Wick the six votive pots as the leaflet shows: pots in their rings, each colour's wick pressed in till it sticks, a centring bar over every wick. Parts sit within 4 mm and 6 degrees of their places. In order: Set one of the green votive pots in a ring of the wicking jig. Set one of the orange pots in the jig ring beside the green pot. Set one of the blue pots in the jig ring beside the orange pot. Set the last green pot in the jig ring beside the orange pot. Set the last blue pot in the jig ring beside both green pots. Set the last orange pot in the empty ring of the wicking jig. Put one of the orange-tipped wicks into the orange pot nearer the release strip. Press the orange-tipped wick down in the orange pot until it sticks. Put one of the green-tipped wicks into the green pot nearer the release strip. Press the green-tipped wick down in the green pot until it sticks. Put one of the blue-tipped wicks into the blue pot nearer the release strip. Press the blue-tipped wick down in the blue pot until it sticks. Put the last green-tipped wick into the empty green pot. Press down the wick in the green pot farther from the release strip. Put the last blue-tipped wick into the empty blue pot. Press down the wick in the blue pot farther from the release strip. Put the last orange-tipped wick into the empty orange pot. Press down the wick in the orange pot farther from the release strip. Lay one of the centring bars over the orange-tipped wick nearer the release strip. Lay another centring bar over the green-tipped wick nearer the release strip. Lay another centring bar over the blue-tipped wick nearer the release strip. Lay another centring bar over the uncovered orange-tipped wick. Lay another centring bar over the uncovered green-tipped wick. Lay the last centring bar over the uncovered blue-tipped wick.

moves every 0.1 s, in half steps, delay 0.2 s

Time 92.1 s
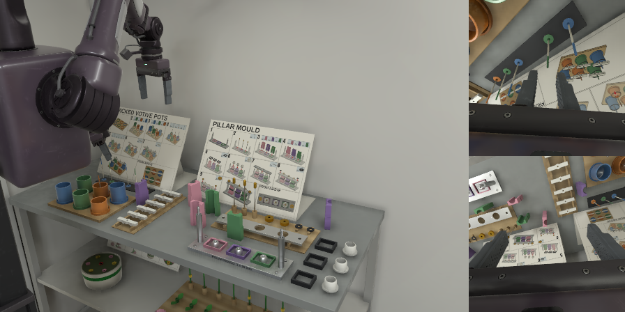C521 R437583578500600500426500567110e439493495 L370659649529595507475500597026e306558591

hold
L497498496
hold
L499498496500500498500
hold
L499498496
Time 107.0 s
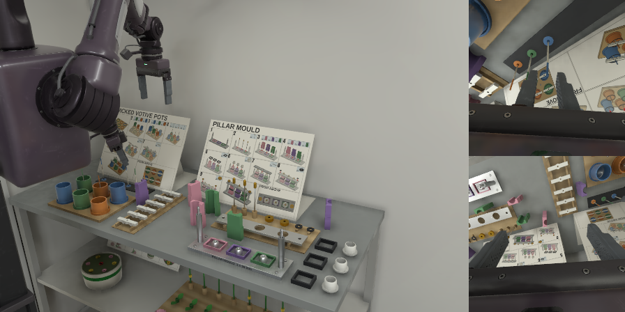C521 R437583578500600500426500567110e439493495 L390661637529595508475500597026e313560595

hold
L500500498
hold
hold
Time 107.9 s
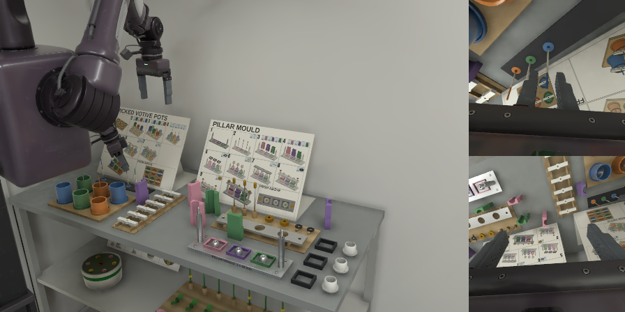C521 R437583578500600500426500567110e439493495 L390666637530595508475500597016e314562595

hold
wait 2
L500494498
L499476496
L501454494
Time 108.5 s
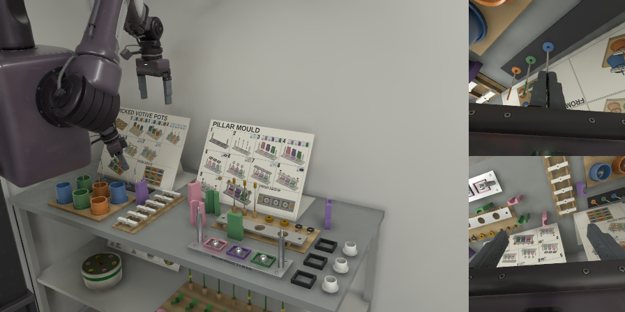C521 R437583578500600500426500567110e439493495 L390666637530595508475500597002e314562595

L501432482
L500422465
L498430440
L498446419
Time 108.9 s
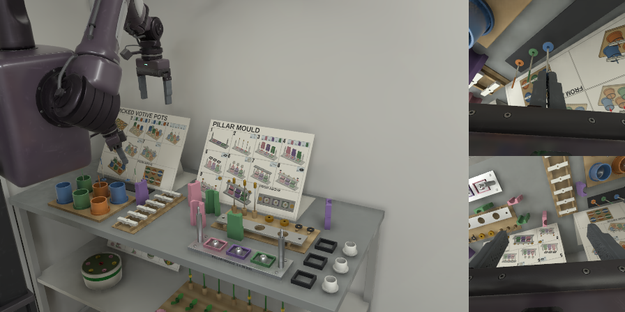C521 R437583578500600500426500567110e439493495 L390657636530595508475500597002e311559594

L498468409
L498488407
L498496417
L501496433
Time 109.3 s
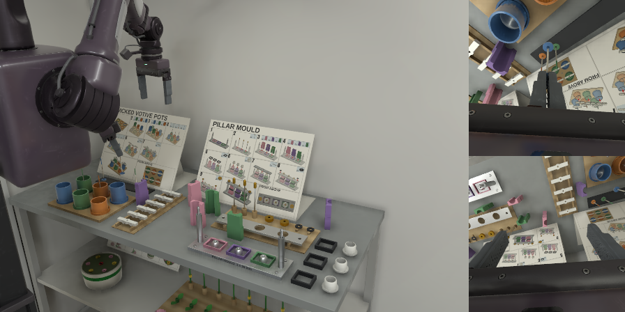C521 R436583578500600500426500567110e439493495 L389645620530595508475500597002e302556589

L499498449
L500498464
L501498480
hold
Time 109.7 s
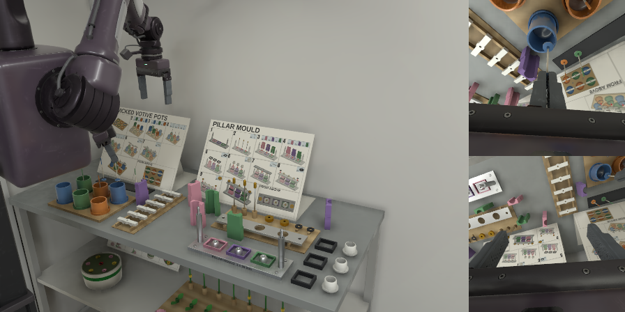C521 R437583578500600500426500567110e439493496 L389645605530595508475500597002e299556587

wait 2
L499498496
L499500496
L499504496
L499516496
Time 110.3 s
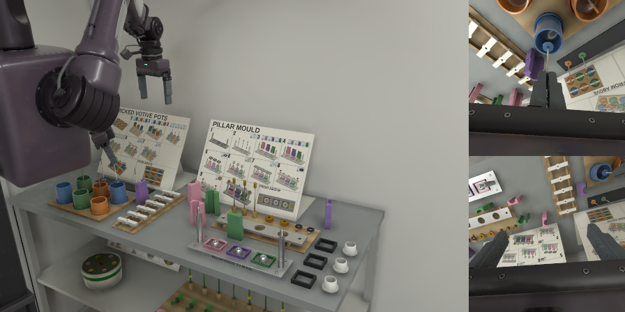C521 R437583578500600500426500567110e439493496 L389645603530595507475501597002e298556587

L499532496
L500546498e516504511
L500554498
L502548498502500500500
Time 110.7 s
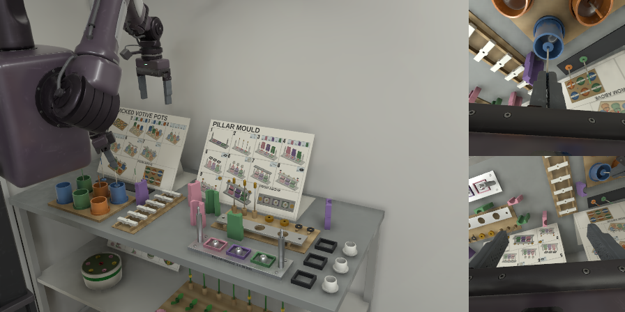C521 R437583578500600500426500567110e439493495 L389650603530595507475501597002e299557587

L499538496
L499522496
L499510496
L499504496
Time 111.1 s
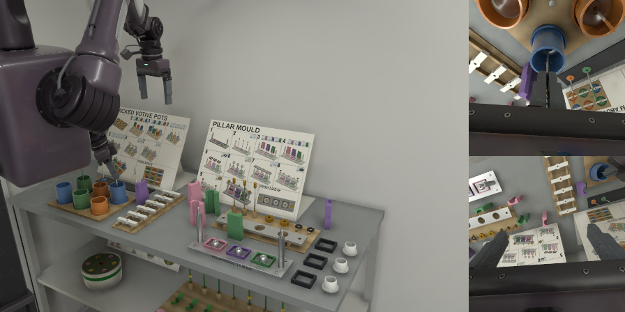C521 R437583578500600500426500567110e439493495 L389660603530595508475500597002e302558589

L500502498
hold
L501500496
hold
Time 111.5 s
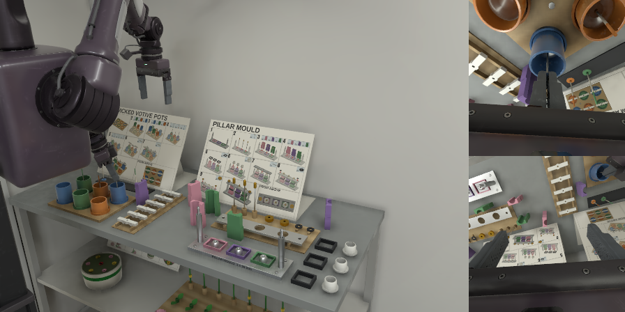C521 R437583578500600500426500567110e439493495 L389662603530595508475500597002e303559589

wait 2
L500498498500500500540
L500498498500500500540
L500498498500500500540
L500498498500500500540
L500498498500500500540
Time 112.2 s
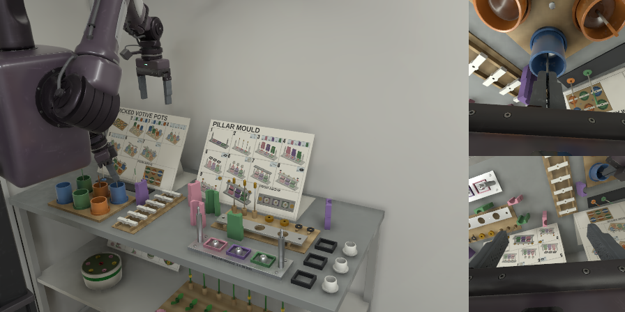C521 R437583578500600500426500567110e439493495 L389662603530595508475500597002e303559590

L499498496500500500540
L499498496500500500532
hold
hold
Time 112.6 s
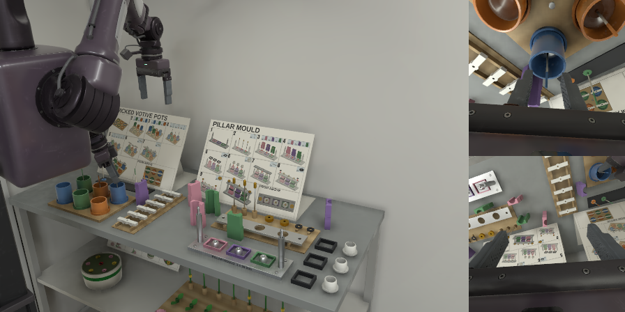C521 R437583578500600500426500567110e439493495 L389662603530595507475500597046e303559589

hold
L500500498500496502500
L500504498501488504500
L500510498499482506500
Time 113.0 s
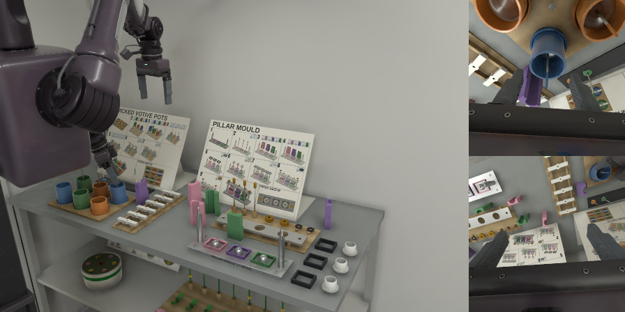C521 R437583578500600500426500567110e439493495 L389662603530595507475500597063e303559589

L500516498498474511500
L500520500496468511500
L500522500494468511500
L498522498494466511500
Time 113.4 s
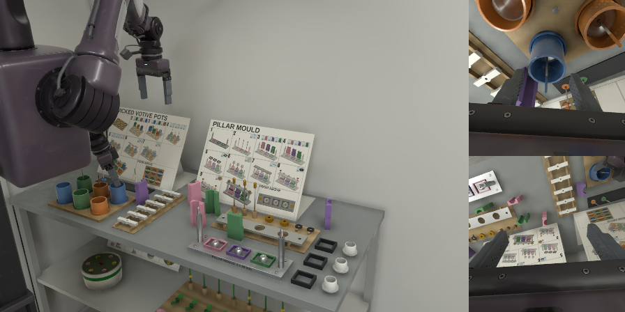C521 R437583578500600500426500567110e439493495 L389664603524597510462500592063e307560592

L497520496494466511500
L497520496492466512500
L499520496492466512500e543510515
L499520496492468510500e541510511
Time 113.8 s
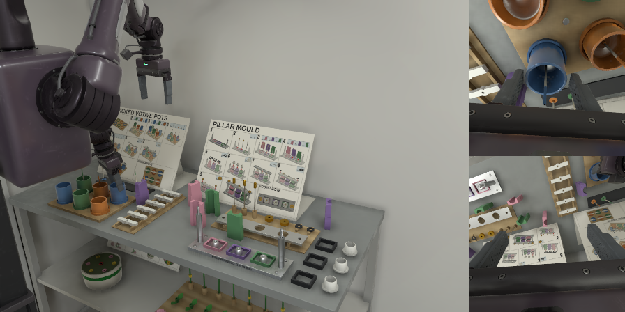C521 R437583578500600500426500567110e439493495 L389670603513599510439500580063e315563595

L500518498491468508500e534510508
L499516496491472508500e527512505
L499514496493478505500
L499510494494482503500
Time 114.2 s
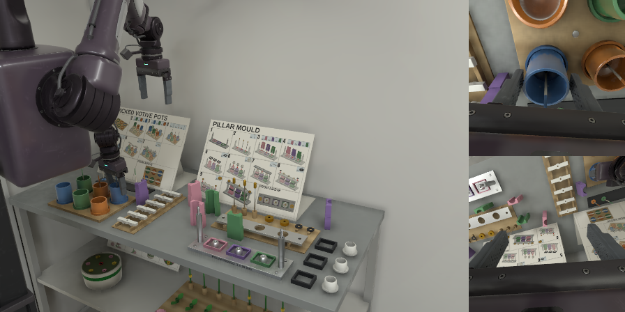C521 R437583578500600500426500567110e439493495 L389675603504600505421500562063e322566597

L499506496496488503500
L499502496498494502500
hold
hold
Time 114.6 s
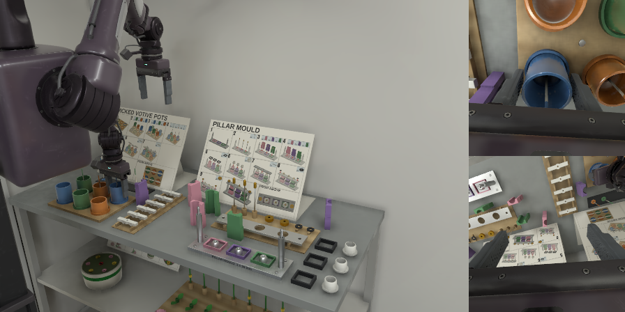C521 R437583578500600500426500567110e439493496 L388677603500600500413500550063e326568598

L500498498500500500500
hold
L502498498500500500497
L501498496500500500496
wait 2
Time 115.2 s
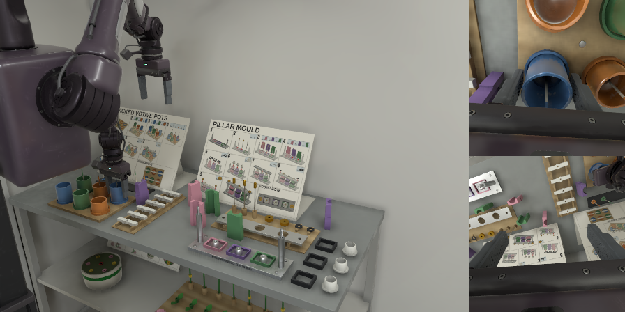C521 R437583578500600500426500567110e439493496 L389677603500600500413500549063e326568598

L500498498500500500497
hold
L500498498502500500497
hold
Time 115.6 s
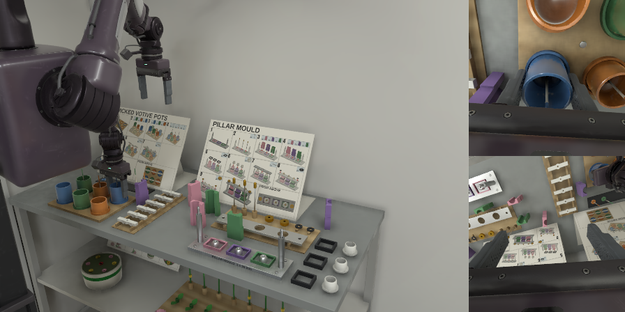C521 R437583578500600500426500567110e439493496 L389677602500600500413500549056e326568598

hold
hold
L500500498
L500502498
hold
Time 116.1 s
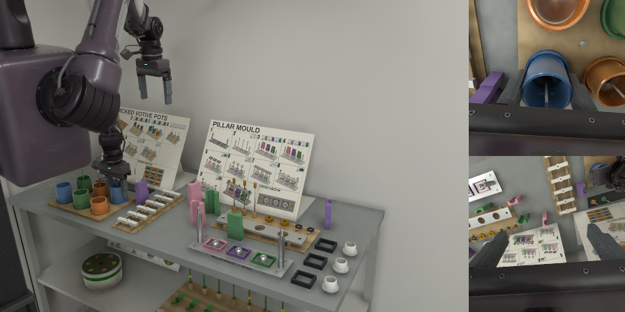C521 R437583578500600500426500567110e439493496 L389677602500600500413500549055e326568598

L499504496
hold
hold
L498504498
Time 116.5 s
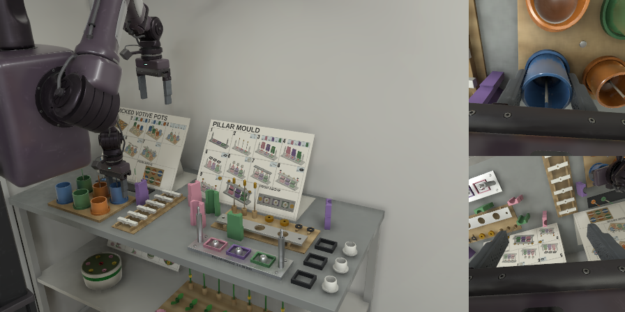C521 R436583578500600500426500567110e439493496 L389678603500600500413500549055e326568598

hold
L498504498
L497506496
hold
L497506496
hold
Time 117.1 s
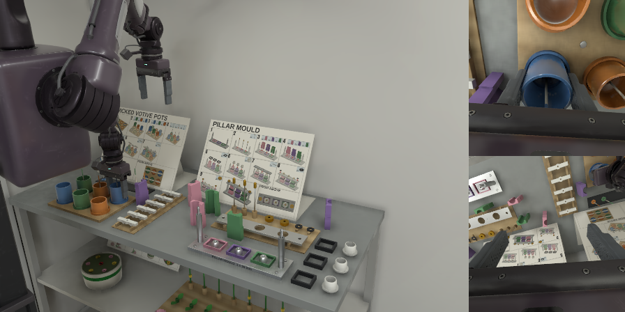C521 R437583578500600500426500567110e439493496 L389678602500600500413500549055e326568598

L497508496
hold
hold
L497510496
hold
L495510497
L495512497
hold
hold
L495514497
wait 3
L495516497
hold
L493516497
L493518495
hold
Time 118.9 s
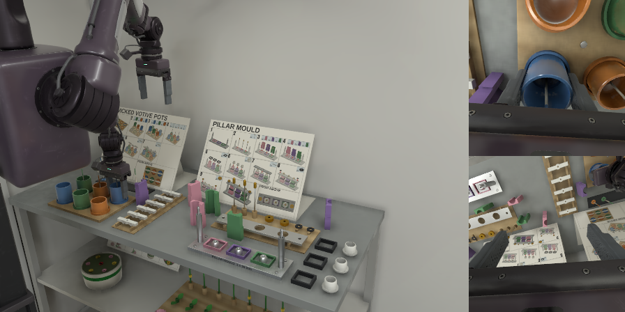C521 R437583577500600500426500567110e439493496 L389678603501600501413500549055e326569598

hold
L493520495
hold
hold
L493522495
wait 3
L493518495
L493516495
L495512495
L495506497
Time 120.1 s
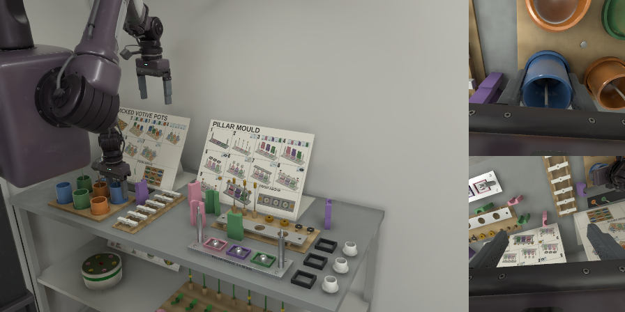C521 R437583578500600500426500567110e439493496 L389678603501600501413500549055e326569598

L497498496
R499498496 L499496496
hold
hold
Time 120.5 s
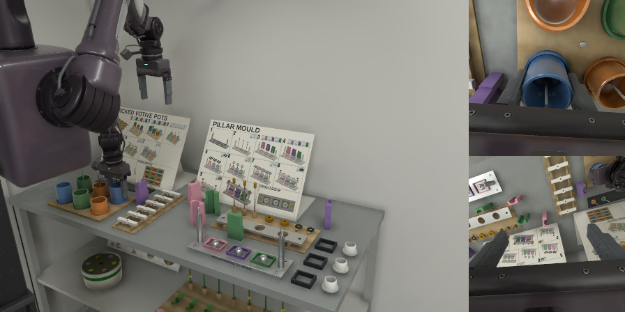C521 R437583578500600500426500567110e439493496 L388678602500600500413500549055e326569598

hold
hold
L500496498500500500509
hold
hold
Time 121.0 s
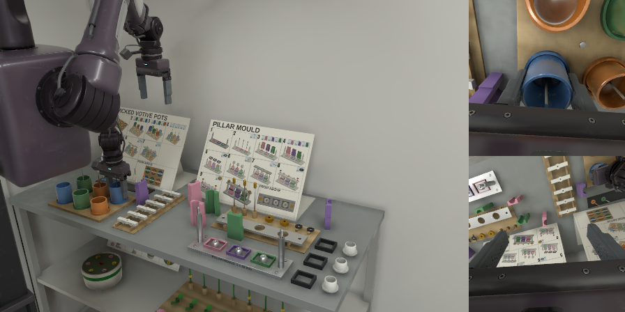C521 R436583578500600500426500567110e439493495 L388678602500600500413500549055e326569598

hold
L502488498504500497500
L502470500509500494500
L502448502517500491500
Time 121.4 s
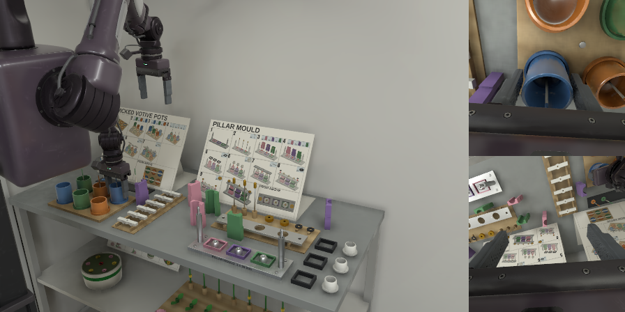C521 R436583578500600500426500567110e439493495 L388678602500600500413500549064e326568598

L502430502522500488500
L503426504524500486500e458470489
L503432504522500486500
L502446502519500491500
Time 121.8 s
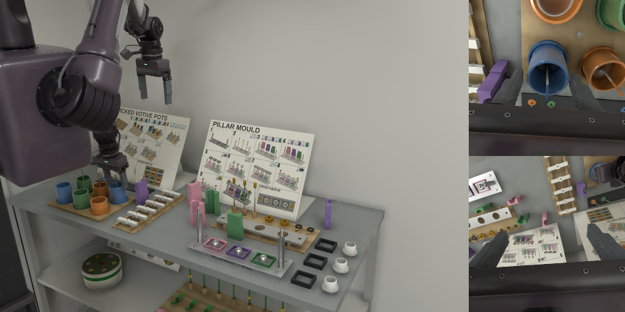C521 R437583578500600500426500567110e439493496 L389667603507599512413500549064e318564596

L502460500513500494500
L502474500508500497500
L502488500504500497500
hold
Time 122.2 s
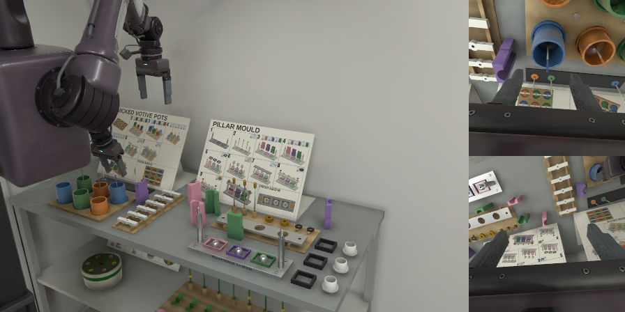C521 R436583578500600500426500567110e439493496 L389655604514596525413500549064e311560594

hold
hold
hold
hold
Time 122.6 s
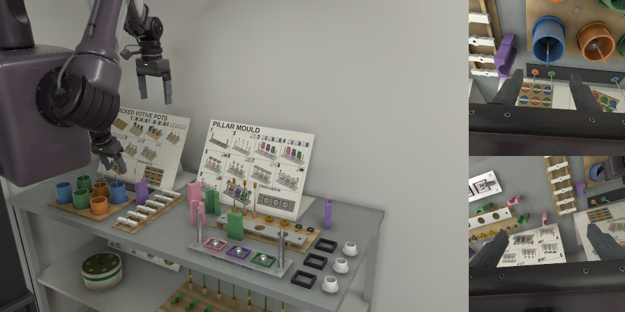C521 R436583578500600500426500567110e439493496 L390654604515595527413500549064e310560593

L499500496
hold
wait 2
L506502513500506500462
L514504532500514500500
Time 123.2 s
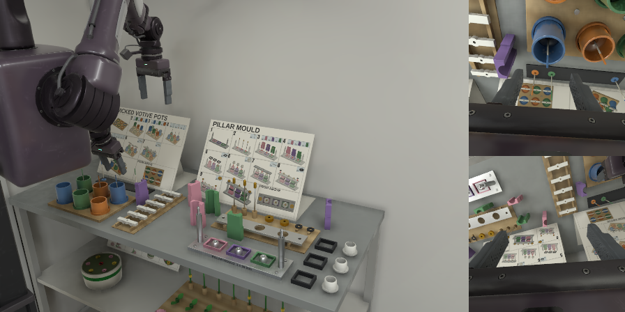C521 R437583578500600500426500567110e439493496 L389654604515595527413500549064e310560593

L521508549500522500500
L525510561500526500500
L527510564500528500500
L527508562502528500500
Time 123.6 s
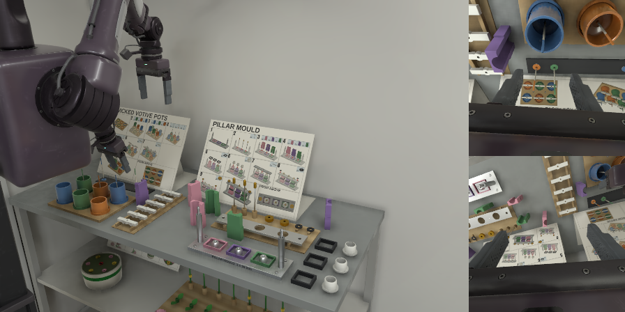C521 R436583578500600500426500567110e439493496 L393656613518595524420500560062e311560594

L522506555502526500500e526496512
L518504546500522500500
L514502534502516500500
L510502521502510500500
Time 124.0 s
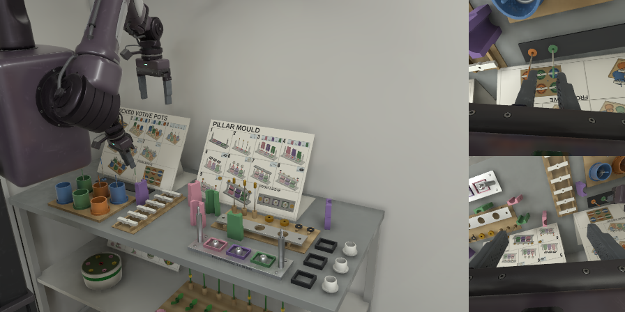C521 R437583578500600500426500567110e439493495 L398658627523595520434500575026e315560596

L504500510
hold
L499498496500500500500
hold
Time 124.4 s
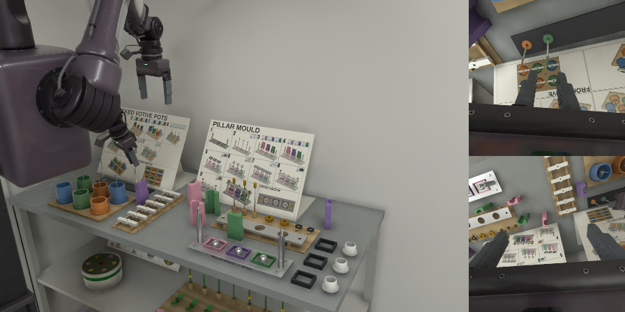C521 R436583578500600500426500567110e439493495 L400659631524595519439500579026e318560597

L500500498
L500514498
L501526496
L499532496
L499532496
L499526496
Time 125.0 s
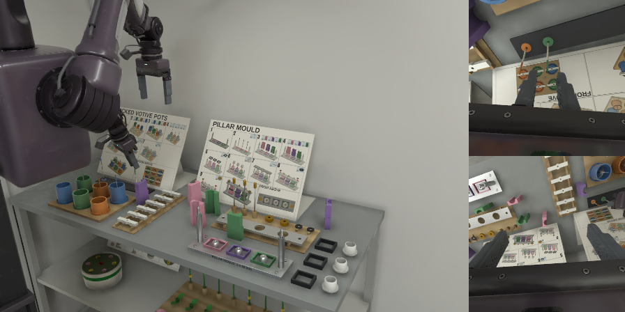C521 R436583578500600500426500567110e439493495 L400662631524595519439500579026e319561597

L501516496
L500506498
L500500498
hold
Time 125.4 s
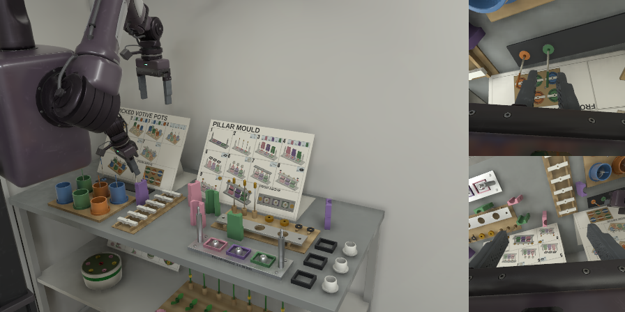C521 R436583578500600500426500567110e439493495 L400668631524595519439500579026e321564597

L499498496
L499498496500500500474
hold
hold
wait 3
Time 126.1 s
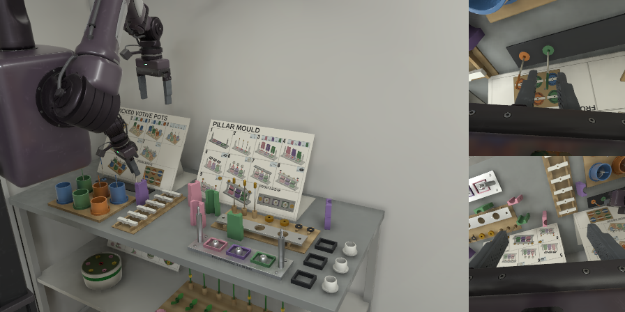C521 R437583578500600500426500567110e439493495 L400669631524595519439500579026e321564597

hold
hold
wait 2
L500494498
L499478496
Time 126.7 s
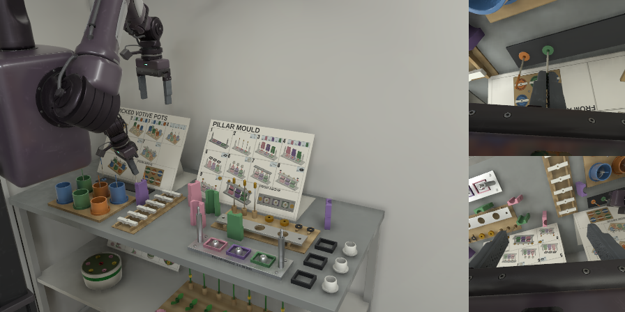C521 R437583578500600500426500567110e439493495 L400669631524595519439500579002e321564597

L497456494
L487438486500504500500
L475430474500508500500
L454440457500512500500
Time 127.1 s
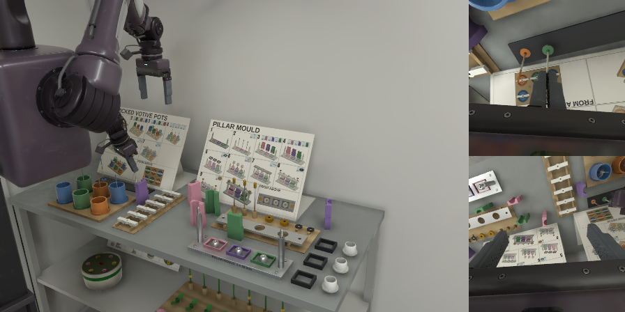C521 R437583578500600500426500567110e439493495 L399664631524595519439500579002e319562597

L438458444500518500500
L430480435500520500500
L428492433500520500500
L426496434498520500500
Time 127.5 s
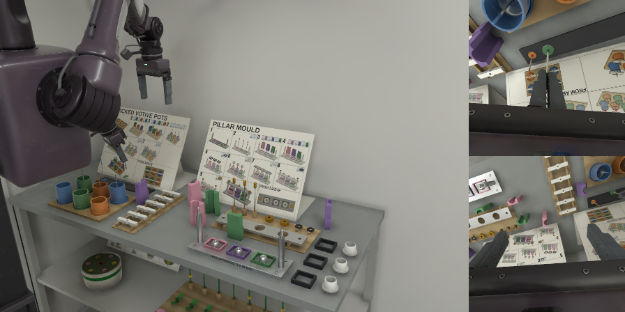C521 R437583578500600500426500567110e439493495 L390652623526595517446500584002e305557591

L428496433498520500500
L432498435500520500500
L437498440500518500500e447486438
L444498447500516500500e456490443
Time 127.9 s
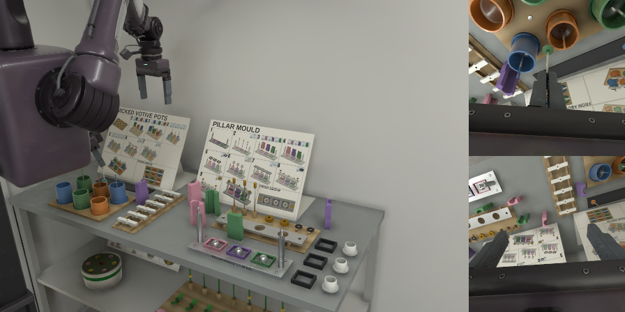C521 R436583578500600500426500567110e439493496 L376650610528595513458500591002e289554578

L454496457500514500500e467490453
L466496467500510500500e477490463
L476498478500506500500e485494474
L487500486
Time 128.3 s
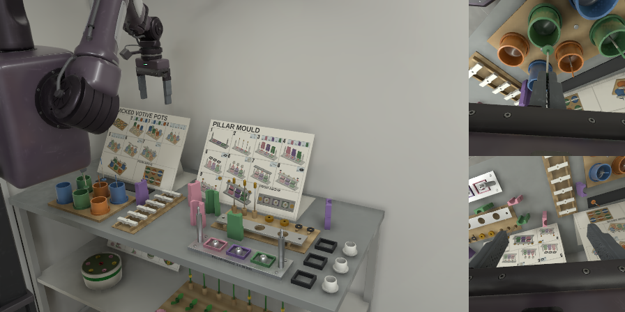C521 R436583578500600500426500567110e439493495 L361650597530595509472500596002e279551565

hold
L500498498500500502500
hold
hold
